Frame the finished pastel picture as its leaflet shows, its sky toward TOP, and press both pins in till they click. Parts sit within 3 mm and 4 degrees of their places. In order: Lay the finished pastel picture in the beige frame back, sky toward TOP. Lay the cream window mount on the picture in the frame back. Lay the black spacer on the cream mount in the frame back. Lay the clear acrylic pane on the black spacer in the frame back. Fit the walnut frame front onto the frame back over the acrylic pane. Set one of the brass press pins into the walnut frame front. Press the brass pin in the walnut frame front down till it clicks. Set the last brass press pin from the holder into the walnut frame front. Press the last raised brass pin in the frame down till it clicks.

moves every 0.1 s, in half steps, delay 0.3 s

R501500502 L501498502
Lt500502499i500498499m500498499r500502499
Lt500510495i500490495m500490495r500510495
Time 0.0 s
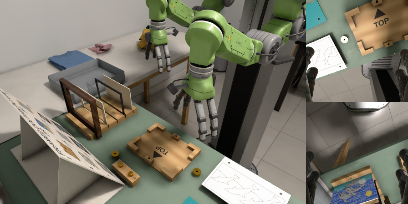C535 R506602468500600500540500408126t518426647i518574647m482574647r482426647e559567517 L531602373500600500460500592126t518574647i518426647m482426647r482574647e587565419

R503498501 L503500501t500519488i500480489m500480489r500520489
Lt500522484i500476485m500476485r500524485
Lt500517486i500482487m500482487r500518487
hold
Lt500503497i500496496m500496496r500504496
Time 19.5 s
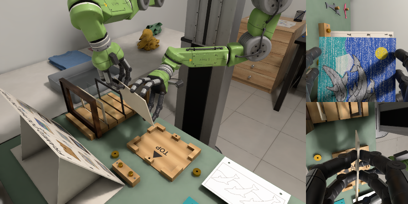C535 R474593409524595521572468562000t519496646i518508646m482507646r482494645e485535468 L494607395457530415476405479111t518566646i518438647m482428645r482572645e597576451

Lt500498502i500514501m500517504r500483504
Lt500493502i500518501m500522505r500478505
R501498502
Lt500492500i500510499m500518501r500479502
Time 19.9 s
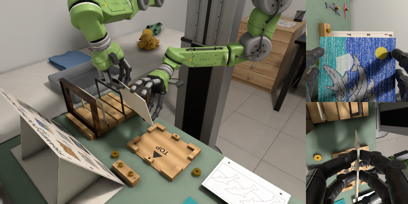C535 R474593409524595521572468562000t519496646i518508646m482507646r482494645e485536468 L494607395457530415476405479103t518562647i518443647m482429646r482571646e598576451

Li500506499m500518501
Li500503500
Lr500480503
Lt500504500i500496501m500514502r500485503
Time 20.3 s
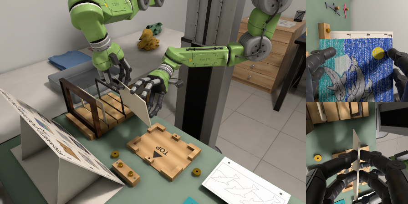C535 R474593409524595522572468562000t519496646i518508646m482507646r482494645e485536468 L494607395457530415476405479077t518554649i518461648m482437648r482566648e598576451

Lt500507499i500492500m500509501r500489502
Lt500508499i500490500m500506501r500492502
Lt500506498i500482499m500506499r500490500
Lt500500499i500486499m500508499r500489500
Lt500498499m500509499r500486500
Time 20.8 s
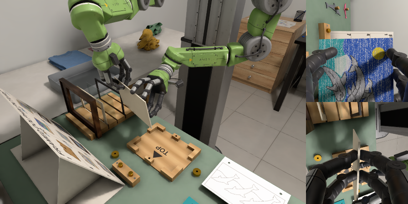C535 R474593409524595522572468562000t519496646i518508646m482507646r482494645e485536468 L494607395457530415476405479078t518555649i518460648m482436648r482567647e597576451

Lm500510500r500484500
Lm500512501r500483501
R501498502500500500500 L501498502500500500500m500514502r500482502
Lm500516502r500480502
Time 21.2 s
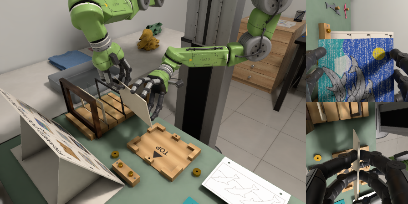C535 R474593409524595522571468562000t519496646i518508646m482507646r482495645e485535468 L494607395457530415476405479098t518557647i518444647m482436645r482567645e597576451

Lm500517502r500479502
Lm500519502r500477502
Lt500501500m500520503r500476503
Lm500522503r500475503
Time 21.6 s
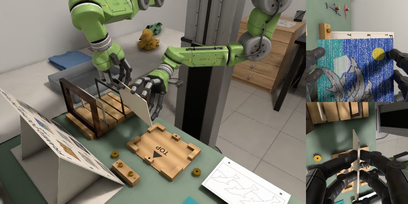C535 R474593409524595522571468562000t519496646i518508646m482507646r482495645e485535468 L494607395457530415476405479098t518557647i518443647m482435644r482565644e597576451

Rt499526483i500460469m500462471 L500500504498502501500m500524503r500473503
Lm500525503r500472503
L503500505m500527503r500471503
L503500505m500529502r500470502
L502500504496502500500m500530502r500468502
Lm500532502r500467502
L502500504498500501500m500533502r500465502
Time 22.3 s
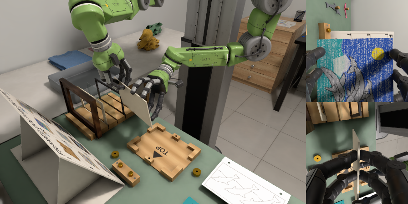C535 R474593409523595522571468562000t518496646i518508646m482507646r482495645e485535468 L494607395456530415476405479098t518557647i518443647m482435645r482564645e598576451

Lm500535501r500464501
Lm500536501r500463501
Lt500506500i500494500m500532503r500467503
Lt500512500i500488500m500526506r500473506
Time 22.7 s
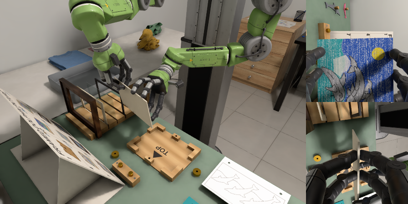C535 R474593409523595522571468562000t518496646i518508646m482507646r482495645e485535468 L494607395456529415476405479098t518558647i518443647m482435645r482564645e598576451

Lt500517500i500484500m500520509r500479509
Lt500514497i500483496m500511506r500488506
Lt500510496i500489496m500506504r500490505
Lm500502501r500493503
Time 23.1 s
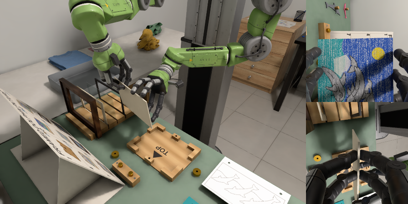C535 R474593409523595522571468562000t518496646i518508646m482507646r482495645e485535468 L494607395456529415476405479117t518567647i518434647m482436647r482565647e598576451

Lm500498500r500495502
Lm500494497r500498500
Lm500491496r500500499
Lm500489495r500503498
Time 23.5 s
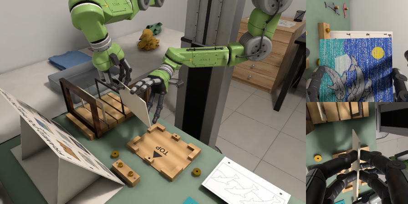C535 R474593409523595522572468562000t518496646i518508646m482507646r482494645e485535468 L494607396456529415477405480126t519580643i518420643m482437651r482567650e598576451

Lm500489495r500504498
Lm500491496r500505498
Lm500494497r500506497
Lr500507497
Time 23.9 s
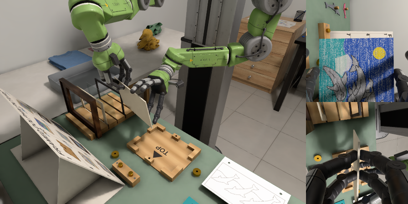C535 R474593409524595522572468562000t518496646i518508646m482507646r482495645e485535468 L494607396456529415476405480126t519581643i518420643m482427647r482571647e598576451

Lr500506497
hold
hold
hold
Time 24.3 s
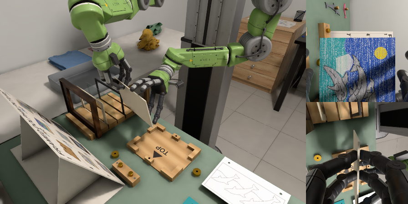C535 R474593409524595522571468562000t518496646i518508646m482507646r482495645e485535468 L494607396456529415476405480126t519581643i518420643m482420643r482578644e598576451

Rt500526484r500534476
L505496506
L512494510
L520490519499500498500
L528486524499498498500
L533486526
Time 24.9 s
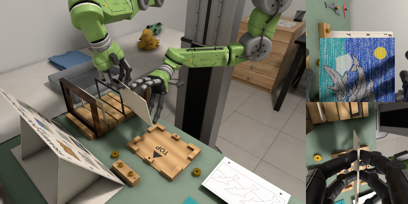C535 R474593409524595522571468562000t518496646i518508646m482507646r482495645e485535468 L495607396456529415476405480126t519581643i518420643m482420643r482580643e598576450

L530486525500498500500
L522490518
L514494511
L505496506
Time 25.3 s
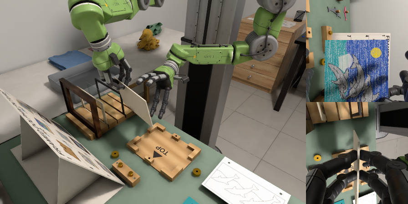C535 R474593409524595522571468562000t518496646i518508646m482507646r482495645e485535468 L500604400457529415475405480126t519581643i518420643m482420643r482580643e603574448

hold
hold
Lt500498501
Ri500459468 L495502498t500496502i500502501m500502501r500497501
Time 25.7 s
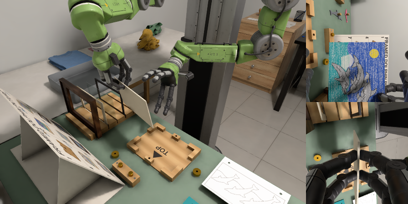C535 R474593409524595522571468562000t518496646i518508646m482507646r482495645e485535468 L504603403457529414476405480126t519581643i518420643m482420643r482580643e606572446

L487508491499502503500t500493503i500508503m500508503r500491503
L473514482497502508500t500499500i500501500m500501500r500499500
L464518476495504509500t500497501i500506502m500506502r500495502
L464516476496504506500t500503499i500497500m500497500r500503500
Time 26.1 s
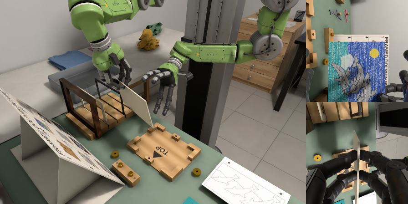C535 R474593409524595522571468562000t518496646i518508646m482507646r482495645e485535468 L503603402457529414476405480126t519578644i518421643m482421643r482579644e605573446

L472512478498502505500r500503500
L482506486i500497499m500497499
L491504495
hold
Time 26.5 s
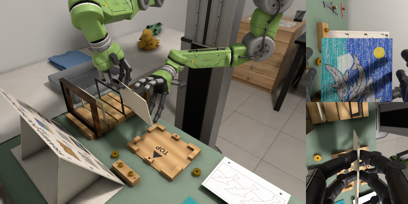C535 R474593409524595522571468562000t518496646i518508646m482507646r482495645e485535468 L495607396454525415480403483126t519577645i518423645m482423645r482576645e600575450

L501498502
Lt500494502i500502501m500503501r500495502
Lt500488502i500508502m500508502r500489502
Lt500487502i500511503m500511503r500486502
Lt500493501i500510502m500510502r500489501
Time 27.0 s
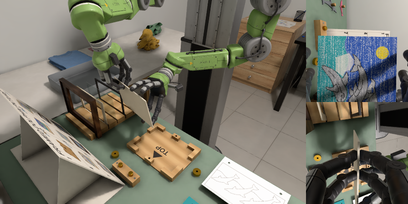C535 R474593409524595522571468562000t518496646i518508646m482507646r482495645e485535468 L493608395454524415481403483126t519578644i518422644m482422644r482579644e598576451

Lt500499500i500511500m500502501r500501500
Lt500497500i500511500
Lt500493500i500504500r500501501
Lt500496500m500504501r500495501
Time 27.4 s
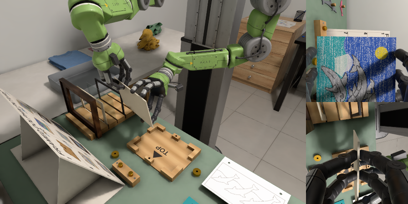C535 R474593409524595522571468562000t518496646i518508646m482507646r482495645e485535468 L493608395454524415481403483117t519565647i518432647m482428645r482570646e598576451

Lt500502501i500507501m500512503r500487503
Lt500498502i500515501m500519504r500481504
Lt500494503i500518502m500523505r500477505
Lt500493502i500513501
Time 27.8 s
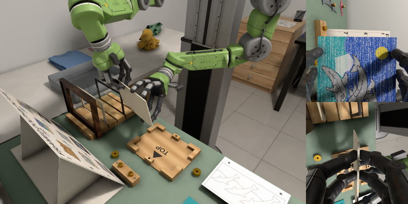C535 R474593409524595522571468562000t518496646i518508646m482507646r482495645e485535468 L493608395454524415481403483104t519560647i518440647m482428646r482572646e598576451

Li500507501
Li500503500
hold
hold
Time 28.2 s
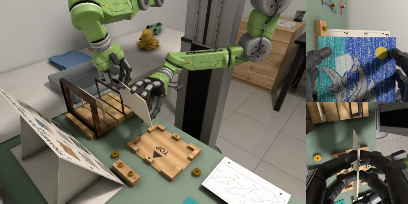C535 R474593409524595522572468562000t518496646i518508646m482507646r482494645e485535468 L493608395454524415481403483089t519559649i518454648m482429646r482570646e598576451

hold
Rt500519489i500467478m500469480r500527484
Rt500507497i500487494m500488495r500510496
Rt500499500i500501500m500501500r500499500
Rt500499500
Rt500498499i500501499m500501499r500499499
Rt500498499i500501499m500501499r500499499
Rt500493500i500504500m500505500r500495500
Ri500505500m500506500r500493501
Rt500495501m500504500r500495501
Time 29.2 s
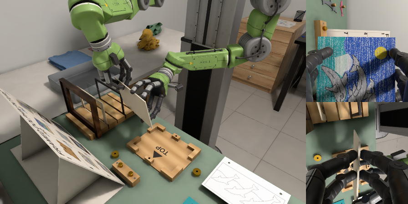C535 R474593409524595522572468562001t518494646i518511647m482509646r482492646e485535468 L493608395454524415481403483087t519558649i518455648m482429646r482569647e598576451

Ri500501500m500501500 Lm500524505
Ri500499500 Li500501500
R498496505i500498500 L502502504
R493492508t500497500i500501500m500502500r500497500 L502506504502500499500
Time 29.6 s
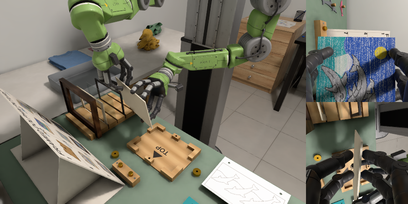C535 R474593409524595522571468562013t518487646i518516646m482515646r482486646e485535468 L493608395454524415481403483086t519558649i518456648m482428646r482569647e598576451

R480488514497500504500 L505512502505500496500
R467488523494498505500 L511516499507500492500
R453496536489496510500 L520524495514498484500
R440504550486496516500 L526528489523498475500
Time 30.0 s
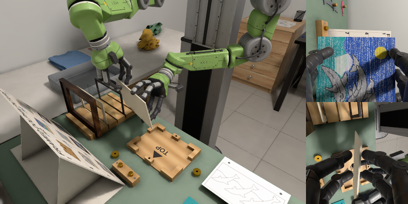C535 R473592410524595522572468562015t518485647i518516646m482515646r482485646e485535468 L494609395454525415481404482086t519558649i518456648m482429646r482569647e598576451

R429512559481496520500 L532530484531496467500
R423518565478494524500 L535532481535496463500t500497500
R421522565477492525500 L536534478537496462500
R422524563478494524500e517554572 L535534476537496462500
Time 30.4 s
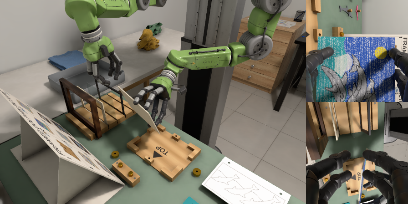C535 R461592417514598513572481566017t518483647i518517646m482516646r482483646e484537477 L498615393460543419467411469086t519558649i518456648m482429646r482569647e599575453

R428526558482494522500e516552561 L535536476539496461500m500525505
R436530551486494520500 L534536474539498461500
R450532542487496515500 L532536475537498462500
R459532535490498512500 L533538477535496463500r500479504
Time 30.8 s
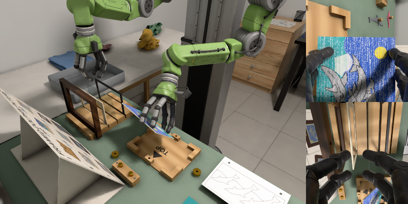C535 R443597430497600496570505571017t518483647i518517646m482516646r482483646e487548494 L507624388479572434446435446086t519558649i518456648m482429646r482569647e593574457

R470524526494498510500 L530538479532496466500
R482518518496500506500 L525538483530496470500
R491510509497500504500 L520534486523498475500
L513528491517498480500
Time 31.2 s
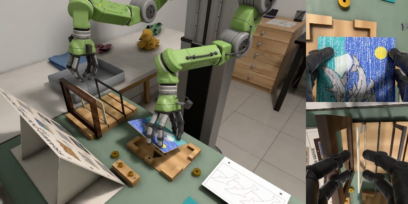C535 R432604439487598487567518572017t518483647i518517646m482516646r482483646e490556503 L514633383502590457434469432086t519558649i518456648m482429646r482569647e580574453

R501500502 L509518496510498488500
L506506499505500496500
L503500501
hold
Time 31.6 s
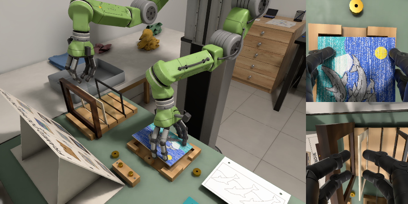C535 R430605440485598485567521572017t518483647i518517646m482516646r482483646e491558505 L518640381518594472432492427086t519558649i518456648m482429646r482569647e569573446

hold
R501498502
hold
hold
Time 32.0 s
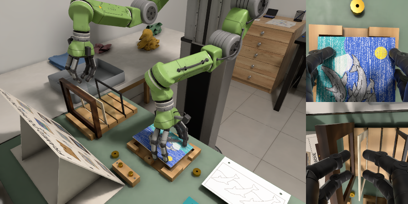C535 R430606440485598485567521572017t518483647i518517646m482516646r482483646e491558505 L519641381519594473432493427086t519558649i518456648m482429646r482569647e567573444

R502498499 L502500499
Lm500526505
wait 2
R503508501 L503500501499500498500
R503520501 L503504501
R501534502 L500508500498500496500
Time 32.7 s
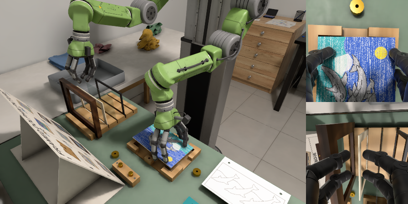C535 R430605440485598485567521572017t518483647i518517646m482516646r482483646e491558505 L519641381519594473432493427086t519558649i518456648m482429646r482569647e567573444

R500544500t500503500i500498500m500498500r500502500 L500510500498500496500
R500542500t500505500i500495500m500496500r500504500 L502510499498500496500
R501534502t500505500 L503506501496500497500r500480504
R503522501t500505500i500495500m500496500r500504500 L503502501496500497500
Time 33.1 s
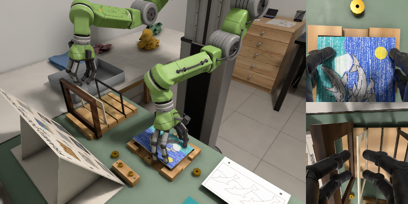C535 R430610440485598485567521572017t518483647i518517646m482516646r482483646e491559505 L519642380521594472432494427086t519558649i518456648m482429646r482569647e567573444

R503510501t500505500i500495500m500496500r500504500 L503502501496502495500
R501502502t500505500i500495500m500496500r500504500 L503502501495502494500
Rt500505500i500495500m500496500r500504500 L501502502492500493500
Rt500500499i500500499m500496501r500504501 L502502504495500494500
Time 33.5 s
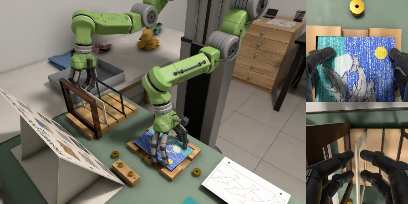C535 R430618440485598486567521572007t518489647i518512646m482513646r482487646e491562505 L519644380523593470432494427086t519558649i518456648m482429646r482569647e566574444

Rt500500499i500500499m500501500r500504500 L503502505498500496500
Rt500502499i500498499m500499499r500500499 L503502505501500497500
Rt500513495i500483493m500484492r500515492 L502502504503500496500m500527505
Rt500523488i500468482m500468481r500529482 L501502502505500496500
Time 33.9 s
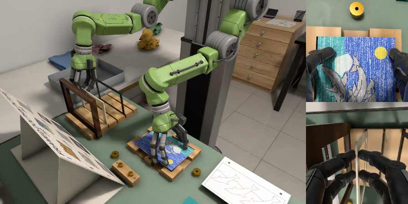C535 R430618440485598485567521572001t518492647i518509647m482509647r482491647e492562506 L519645380528590466431494428086t519558649i518456648m482429646r482569647e565574444

Rt500529481i500460472m500460472r500538473 L501502502506500495500
Rm500462472 L501502502
Ri500462473m500463473 L501500502504498498500
hold
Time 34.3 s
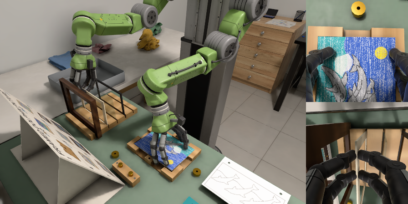C535 R430618440485598485567521572000t518494646i518507646m482507646r482493646e492562506 L519645381530590468431498428086t519558649i518456648m482429646r482569646e564574443

L502500499i500499500
L503500501
hold
hold
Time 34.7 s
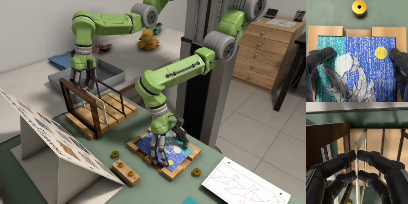C535 R430618440485598486567520572000t518494646i518506646m482506645r482494645e491562505 L519646381532590471431501427086t519558649i518456648m482429646r482569646e562573441

R503496501501500497500
R504492503504500494500 L500500500499500498500t500498500m500520504r500485503
R502484504509500491500 Lt500499500m500507502r500495501
R501478502514500487500 Lt500501500m500499500r500501500
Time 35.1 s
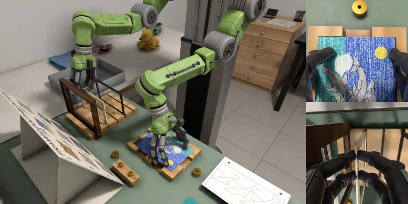C535 R430618440485598486567521572000t518494646i518506646m482506645r482494645e491562505 L519646381532590471431501427086t519558649i518456648m482429646r482569646e562573442

R503472501515502486500 Lt500502500i500498500m500499500r500501500
R504466503514502487500 L501498497t500503500i500497500m500498500r500501500
R505464502511500490500 L502498499t500503500i500497500m500498501r500502501
R506464499506500495500 L502498499500502500500t500508500i500492500m500496499r500505500
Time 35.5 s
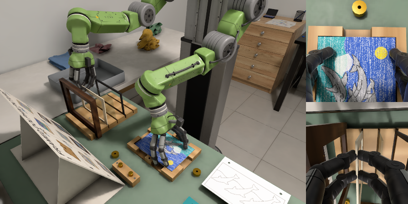C535 R431615440492599492568511573000t518494646i518507646m482506645r482494645e488559502 L519646381533590470431501427087t519559649i518456648m482428646r482571646e562573441

R512468492503500496500 L501498502t500513498i500480499m500492495r500510496
R518474487 Lt500521493i500471496m500487491r500513492
R523480482 L500490500t500523490i500475495m500491494r500509494
R525486479502500499500 L501482502t500511495m500496498r500504498
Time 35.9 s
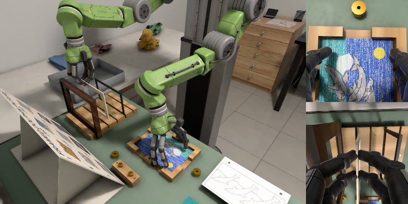C535 R431608440499600499569501573000t518495646i518507646m482506645r482494645e484554497 L519646380533590470431501428093t519561650i518451648m482424646r482574646e562573441

R528488475 L499468507497500504500t500501499m500501501r500499500
R530488474501500497500 L495454513491500509500t500496502i500498499m500504503r500497502
R529488477 L487442524485502519500m500505503r500496503
R529488477 L482432536477504527500t500498501m500505503r500497502
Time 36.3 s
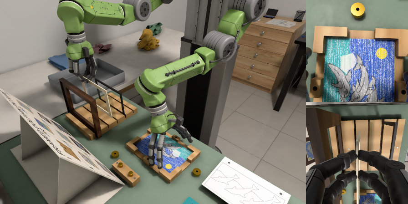C535 R436604437500600500569500573000t518495646i518507646m482506646r482494645e484552495 L519644380533590470431501428126t519585641i518422644m482413639r482585640e562573442

R529488477499502498500 L477426545470504535500
R529488477501502497500 L474428546467504538500
R531488472503502496500 L470432544466506539500
R531488467505502496500 L471440536464506540500
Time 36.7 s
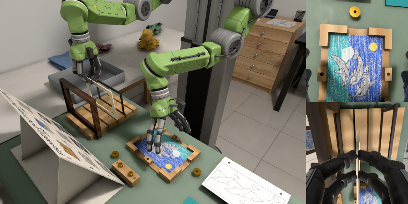C535 R442602431501600501569498573000t518495646i518507646m482506646r482494645e485551493 L516632385520589460430484430126t519581643i518420643m482418642r482582642e571572448

R535486458507502492500 L470450526465506542500
R539484452510504488500 L469460515465506542500
R543482446512506488500 L470466508465506542500
R545482442513506485500 L471468505465506542500
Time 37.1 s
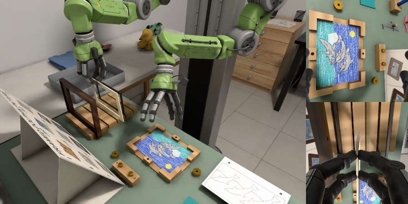C535 R448599425504600503570495572000t518495646i518507646m482506646r482494645e485549488 L509617393494578438438448441126t519580643i518420643m482420643r482581643e587572454

R545482442513506485500 L472470507467506541500
R542480444511506486500 L474476506471506536500
R537482453509506487500 L480482505477506527500
R529486464508504489500 L485486505485504519500
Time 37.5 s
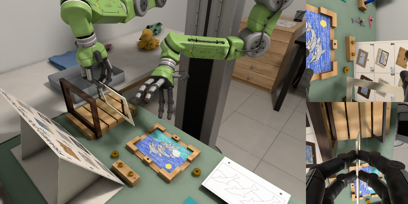C535 R457596413513598513571482568000t518495646i518507646m482506646r482494645e482542475 L502608395471554421456419461126t519580643i518420643m482420643r482581643e597573452

R518492478504504494500 L492492506492502511500
R509494491501502497500 L499498503495502504500
R504496500
L502498504
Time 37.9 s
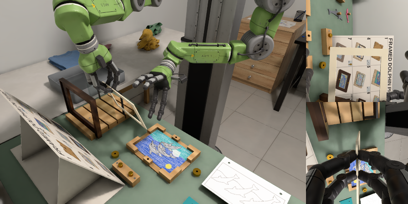C535 R466593402523595521571469563000t518495646i518507646m482506646r482494645e480534461 L497603395459533415474406477126t519580643i518420643m482420643r482581643e599575451

hold
hold
hold
hold
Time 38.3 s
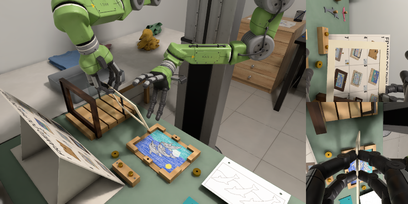C535 R467592401524595521572468562000t518495646i518507646m482506646r482494645e480534460 L497603395458530414476405479126t519580643i518420643m482420643r482581643e600575451

hold
R500500504
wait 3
L493500495501500497500t500499500i500503501m500501501r500498501
L483502488502500495500t500495502i500509504m500508503r500492503
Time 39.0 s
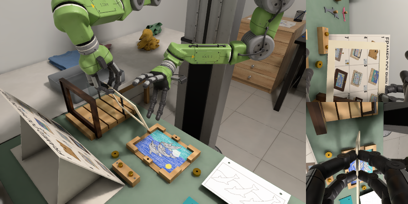C535 R467592401524595521572468562000t518495646i518507646m482506646r482494645e480534460 L497603395458530414475405479126t519580643i518420643m482420643r482581643e600575451

L472506480504502494500t500499500i500502501m500502501r500499501
L465508475504504494500t500496502i500507503m500507503r500493503
L469510477502502495500t500501500i500497499m500498499r500502500
L479508484i500496498m500497499
